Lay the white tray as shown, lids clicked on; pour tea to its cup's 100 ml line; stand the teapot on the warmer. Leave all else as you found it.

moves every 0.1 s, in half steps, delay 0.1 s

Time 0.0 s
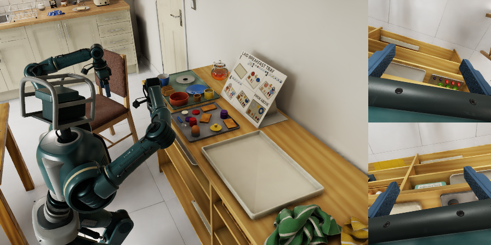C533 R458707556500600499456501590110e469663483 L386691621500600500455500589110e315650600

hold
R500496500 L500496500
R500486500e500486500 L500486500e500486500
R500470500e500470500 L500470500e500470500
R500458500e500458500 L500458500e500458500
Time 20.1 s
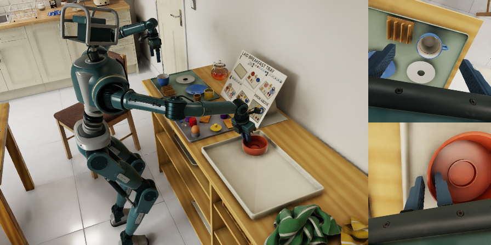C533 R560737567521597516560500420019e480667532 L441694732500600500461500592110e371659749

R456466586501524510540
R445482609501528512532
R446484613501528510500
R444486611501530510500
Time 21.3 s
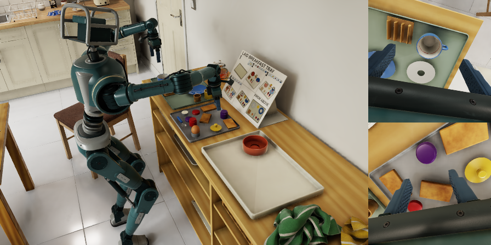C533 R528724630510599507507506400063e487653563 L441694732500600500461500592110e371659749

R446502613498528509500
R444504611498530507500
R444506611498530507500
R446508611498530507500
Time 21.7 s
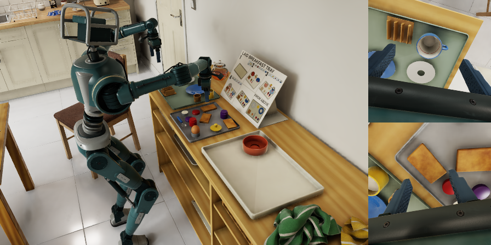C533 R516724654505600503485503401063e485654585 L441694732500600500461500592110e371659749

R448512604498528507500
R458510585499524504500
R468508562499518502500
R484504533
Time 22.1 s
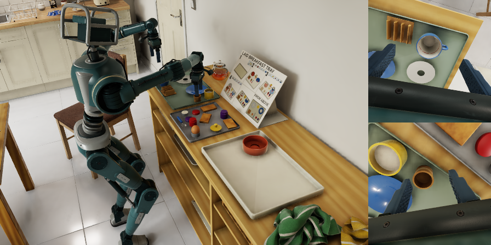C533 R506726676501600500465500406063e477660607 L441694732500600500461500592110e371659749

R495502512500502500500
hold
hold
hold
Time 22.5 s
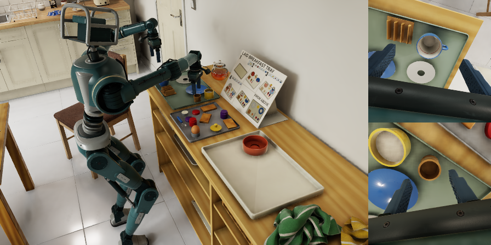C533 R503727680500600499462500408063e473661612 L441694732500600500461500592110e371659749

hold
R504502499
R506508499
R504532499
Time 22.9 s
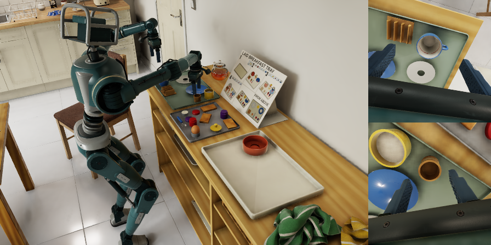C533 R504727680500600500462500408063e474661612 L441694732500600500461500592110e371659749

R502554500
R500554500
R500540500
R500520500
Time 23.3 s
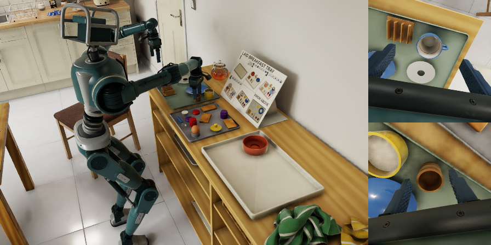C533 R504736680500600500462500408063e473667613 L441694732500600500461500592110e371659749

hold
hold
R500500500500500500495
hold
R500500500500500500495
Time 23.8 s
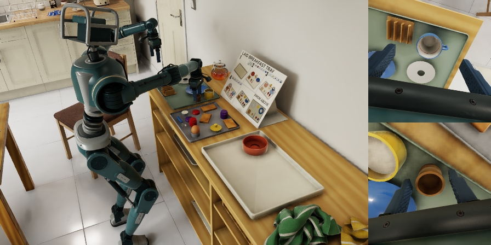C533 R504739680500600500462500408062e473668614 L441694732500600500461500592110e371659749

hold
R500498500500500500495
hold
R500500500500500500495
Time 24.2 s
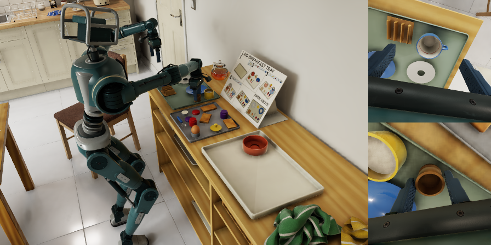C533 R504738680500600500462500408048e473668614 L441694732500600500461500592110e371659749

hold
R500500500500500500495
hold
hold
